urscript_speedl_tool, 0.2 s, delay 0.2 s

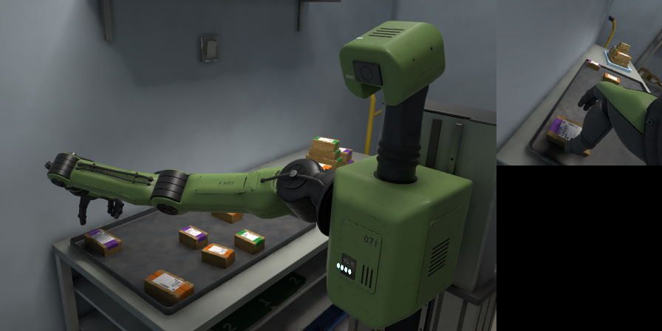R -424 569 1131, -19 97 17, 66 0 75, 72, tips 14 3 124, 21 90 126, 4 90 125, -13 91 122. Base. Camera 1438, 1 34 94, 100 -2 0

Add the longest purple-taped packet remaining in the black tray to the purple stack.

speedl(in_tool([-0.031, 0.005, 0.108, -0.01, -0.01, 0.00]), a=5)
rq_move(62)
set_thumb([0.000, 0.000, 0.000])
set_index([0.000, 0.000, 0.000])
set_middle([0.000, 0.000, 0.000])
set_ring([0.000, 0.000, 0.000])
set_base([0.000, 0.000, 0.00])
